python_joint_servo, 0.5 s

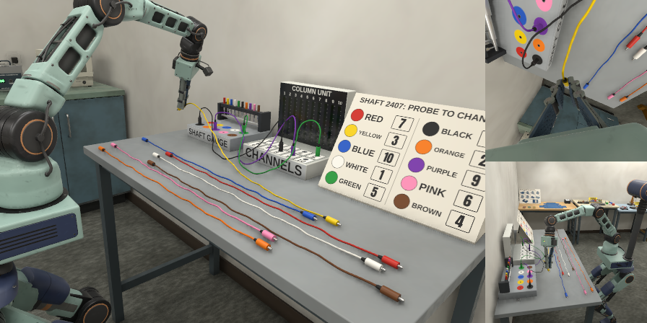R joints -25 39 -11 64 31 68 60, 621 310 162, 8 41 -91, -78 -54 -32, 13. Torso joints 223. Base. Camera -111 -848 402, 63 70 -33, 75 -66 3
arm.servo_j([-0.438, 0.680, -0.197, 1.114, 0.545, 1.191, 1.045])
arm.gripper.move(0.013)
torso.move(0.223)
base.move(0.000, 0.000, 0.000)

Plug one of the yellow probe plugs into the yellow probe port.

arm.servo_j([-0.542, 0.769, -0.260, 0.894, 0.276, 1.160, 0.832])
arm.gripper.move(0.000)
